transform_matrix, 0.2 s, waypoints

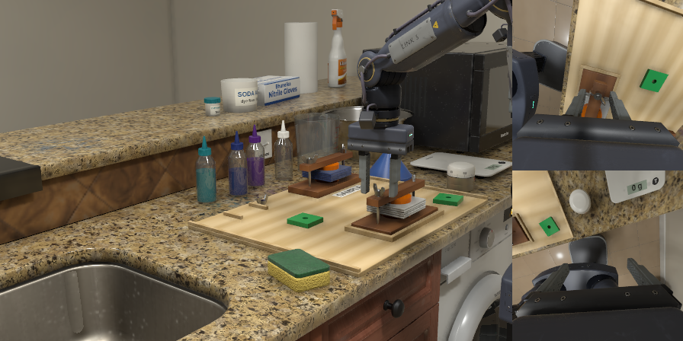R 314 -139 1125, 0 0 -100, 0 -100 0, 110. L 357 287 1008, 1 0 -100, 93 36 0, 44. Base. Camera -446 1192 1347, 77 -59 -24, -61 -79 -2
right matrix: 1.000 0.000 -0.002 0.314 0.000 -1.000 -0.001 -0.139 -0.002 0.001 -1.000 1.125; gripper: 0.110
left matrix: -0.360 0.933 0.005 0.357 0.933 0.360 -0.003 0.287 -0.005 0.004 -1.000 1.008; gripper: 0.044
base: 0.000 0.000 0.000

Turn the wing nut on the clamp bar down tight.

right matrix: 1.000 0.000 -0.001 0.314 0.000 -1.000 -0.001 -0.140 -0.001 0.001 -1.000 1.125
left matrix: -0.756 0.655 0.005 0.357 0.655 0.756 0.000 0.287 -0.004 0.003 -1.000 1.008; gripper: 0.038
